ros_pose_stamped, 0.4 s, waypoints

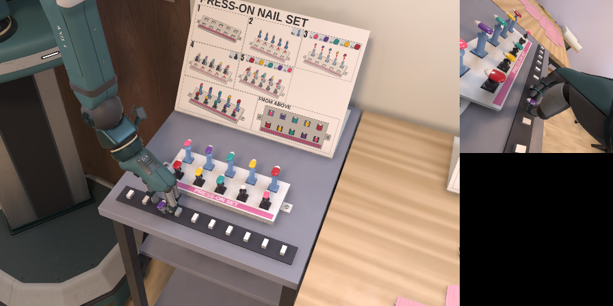R 480 195 9, 0 0 -100, 92 39 0, 18, tips 15 30 124, 24 64 125, 7 63 125. Base. Camera 1100 -26 828, -59 37 -72, 51 86 2
pose: {position: {x: 0.4804, y: 0.1954, z: 0.0088}, orientation: {x: -0.552, y: -0.834, z: -0.001, w: 0.000}}
gripper: {position: 0.0178}
thumb: {thumb_x: 0.0153, thumb_y: 0.0302, thumb_z: 0.1240}
index: {index_x: 0.0235, index_y: 0.0635, index_z: 0.1251}
middle: {middle_x: 0.0066, middle_y: 0.0625, middle_z: 0.1251}
base: {forward: 0.0000, left: 0.0000, turn_left: 0.000}

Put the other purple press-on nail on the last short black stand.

pose: {position: {x: 0.4809, y: 0.1957, z: 0.0076}, orientation: {x: -0.552, y: -0.834, z: -0.001, w: 0.000}}
gripper: {position: 0.0066}
thumb: {thumb_x: 0.0153, thumb_y: 0.0340, thumb_z: 0.1240}
index: {index_x: 0.0236, index_y: 0.0568, index_z: 0.1251}
middle: {middle_x: 0.0066, middle_y: 0.0543, middle_z: 0.1251}
